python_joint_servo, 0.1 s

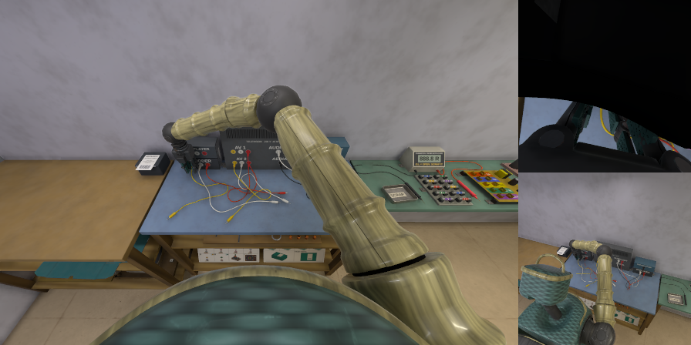R joints 103 -16 57 64 -67 -62 72, 772 349 52, 13 0 -99, 0 -100 0, 26. Torso joints 578. Base. Head 0 46. Camera 131 0 678, 70 0 -72, 0 -100 0
arm.servo_j([1.806, -0.272, 0.989, 1.119, -1.171, -1.081, 1.263])
arm.gripper.move(0.026)
torso.move(0.578)
base.move(0.000, 0.000, 0.000)
head.move(-0.003, 0.801)

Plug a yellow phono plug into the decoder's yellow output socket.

arm.servo_j([1.805, -0.273, 0.993, 1.119, -1.178, -1.084, 1.265])
